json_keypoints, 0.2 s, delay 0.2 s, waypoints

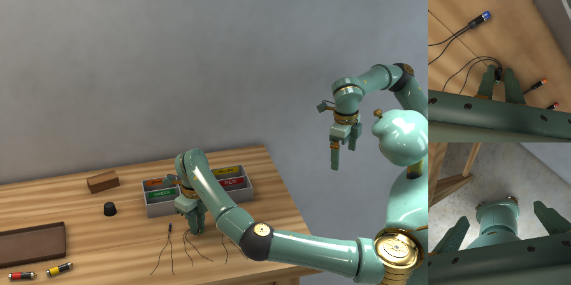R 450 -114 107, 0 0 -100, 0 -100 0, 110. L 708 279 12, 0 -1 -100, -17 -99 0, 18. Camera -180 1433 1174, 49 -70 -52, -83 -55 -5
{"right": {"points": [450.3, -113.5, 226.6, 450.1, -48.7, 106.6, 449.9, -178.7, 106.7]}, "left": {"points": [707.5, 279.3, 132.1, 704.7, 260.0, 12.2, 711.0, 297.4, 12.1]}}

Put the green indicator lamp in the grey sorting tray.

{"right": {"points": [450.2, -112.8, 225.6, 450.2, -47.8, 105.6, 450.2, -177.8, 105.6]}, "left": {"points": [706.5, 279.4, 142.1, 706.2, 268.8, 22.2, 709.5, 288.6, 22.1]}}
